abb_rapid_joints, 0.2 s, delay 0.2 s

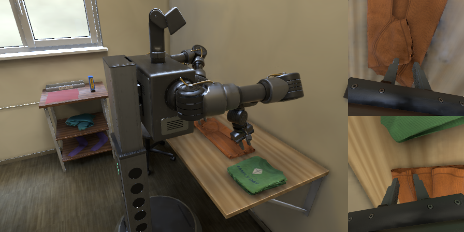R joints 95 13 -122 122 -68 -34 107, 471 -135 52, 40 0 -92, -92 0 -40, 32. L joints 95 18 -124 137 -73 -38 -62, 398 187 57, 33 0 -95, -95 0 -33, 32. Torso joints 678. Base. Camera -261 -863 723, 36 82 -45, 91 -41 -1
T_ROB_R: MoveAbsJ [94.6,12.9,-122.2,121.6,-67.6,-34.1,106.9], vmax, fine, tool0;
T_ROB_R: g_MoveTo 31.9;
T_ROB_L: MoveAbsJ [94.5,17.7,-124.3,137.4,-72.8,-37.5,-61.8], vmax, fine, tool0;
T_ROB_L: g_MoveTo 31.8;
Set_torso [677.8];
Set_base [0.0,0.0,0.0];

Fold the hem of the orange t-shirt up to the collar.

T_ROB_R: MoveAbsJ [95.2,13.5,-121.4,122.0,-67.4,-32.2,106.4], vmax, fine, tool0;
T_ROB_L: MoveAbsJ [95.2,18.4,-123.6,138.0,-72.4,-35.7,-62.4], vmax, fine, tool0;
